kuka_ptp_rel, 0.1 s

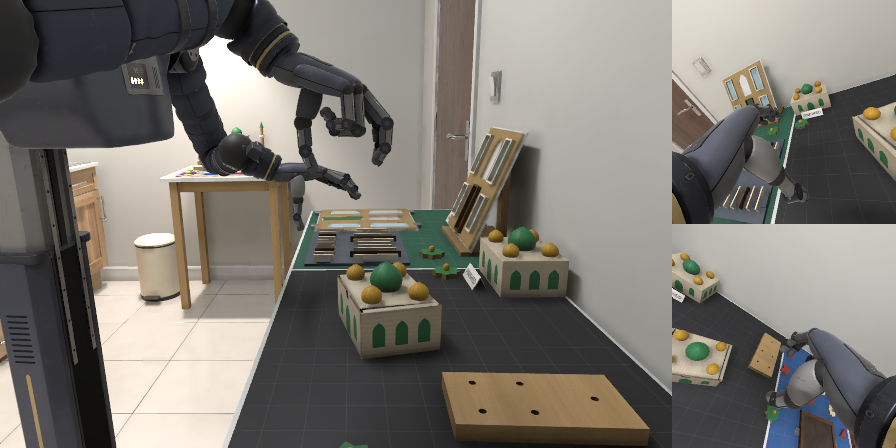R joints 66 57 -65 137 41 -89 71, 471 -188 309, 13 -1 -99, 99 0 13, 67, tips 15 5 124, 24 88 125, 7 88 125, -10 41 66, -21 39 60. L joints -1 43 -50 138 145 82 -90, 401 181 159, 47 -7 -88, -82 -40 -41, 96, tips 15 21 119, 21 -114 120, 4 -115 121, -13 -115 117, -29 -113 96. Torso joints 778. Base. Camera 532 -797 378, -12 96 -24, 99 11 -2

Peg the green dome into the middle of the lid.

END
